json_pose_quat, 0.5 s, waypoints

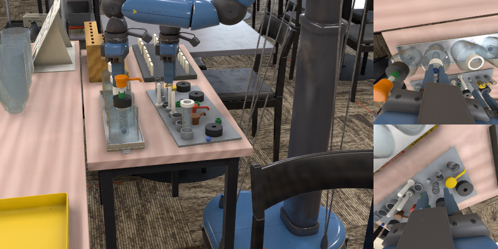R 380 -68 89, 0 0 -100, -34 -94 0, 40. L 564 103 151, 0 0 -100, -31 -95 0, 14. Base. Camera 664 1560 697, -19 -88 -43, -98 20 1
{"right": {"position": [0.380, -0.068, 0.089], "rotation": [0.001, 0.985, -0.173, 0.002], "gripper": 0.040}, "left": {"position": [0.564, 0.103, 0.151], "rotation": [0.002, -0.988, 0.157, 0.000], "gripper": 0.014}, "base": [0.000, 0.000, 0.000]}

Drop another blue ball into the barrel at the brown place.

{"right": {"position": [0.381, -0.068, 0.063]}, "left": {"gripper": 0.012}}
